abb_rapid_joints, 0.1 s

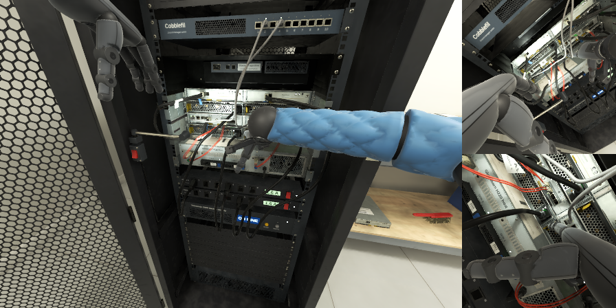R joints 126 3 -103 71 58 -64 55, 747 34 -18, 37 -21 -91, 89 35 29, 83, tips 94 -7 95, 34 144 94, 6 40 64, -13 37 59. L joints 154 49 -86 96 99 -102 49, 520 260 203, 0 0 -100, -100 0 0, 96, tips 17 13 122, 29 -106 123, 6 -107 125, -18 -107 121. Torso joints 154. Camera 239 22 231, 88 18 -44, 20 -98 0
T_ROB_R: MoveAbsJ [126.3,2.9,-103.3,70.7,58.0,-63.9,55.3], vmax, fine, tool0;
T_ROB_R: g_MoveTo 82.7;
T_ROB_R: Set_thumb [94.1,-7.0,94.9];
T_ROB_R: Set_index [33.5,144.2,94.3];
T_ROB_R: Set_middle [5.6,40.3,64.4];
T_ROB_R: Set_ring [-13.0,37.2,59.3];
T_ROB_L: MoveAbsJ [154.3,48.5,-85.7,96.2,98.7,-101.6,48.9], vmax, fine, tool0;
T_ROB_L: g_MoveTo 96.0;
T_ROB_L: Set_thumb [16.9,12.7,122.0];
T_ROB_L: Set_index [29.1,-106.0,123.5];
T_ROB_L: Set_middle [5.6,-106.9,124.6];
T_ROB_L: Set_ring [-18.0,-107.0,121.0];
Set_torso [153.8];

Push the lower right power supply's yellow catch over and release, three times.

T_ROB_R: MoveAbsJ [125.9,2.3,-103.4,67.7,59.2,-66.4,56.4], vmax, fine, tool0;
T_ROB_R: g_MoveTo 81.0;
T_ROB_R: Set_thumb [94.2,-6.9,94.8];
T_ROB_R: Set_index [32.5,140.1,99.0];
T_ROB_R: Set_middle [5.6,40.3,64.3];
T_ROB_R: Set_ring [-12.7,37.3,59.2];
T_ROB_L: MoveAbsJ [154.3,48.3,-85.7,96.1,98.7,-101.6,48.9], vmax, fine, tool0;
